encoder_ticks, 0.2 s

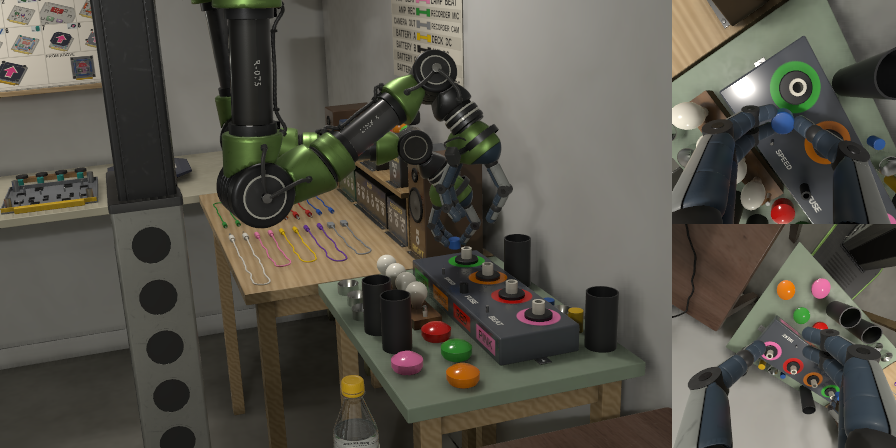R joints -8 -11 132 -31 -93 -136, 408 -233 298, 0 0 -100, -70 71 0, 40, tips 0 -29 146, 12 28 147, -12 28 147. L joints -14 -2 91 5 -48 149, 528 138 123, 15 22 -96, 80 -60 -1, 17, tips 0 19 145, 12 -16 146, -12 -16 147. Torso joints 816. Base. Camera -149 -1471 713, 24 92 -30, 96 -27 -6
1958,1918,3544,1695,993,500,40,0,-29,146,12,28,147,-12,28,147,1890,2027,3085,2103,1507,3748,17,0,19,145,12,-16,146,-12,-16,147,816,0,0,2048

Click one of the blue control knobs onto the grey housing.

1958,1919,3543,1695,993,500,40,0,-29,146,12,28,147,-12,28,147,1836,1976,3109,2104,1531,3768,3,0,12,143,12,-10,144,-12,-10,144,816,0,0,2048
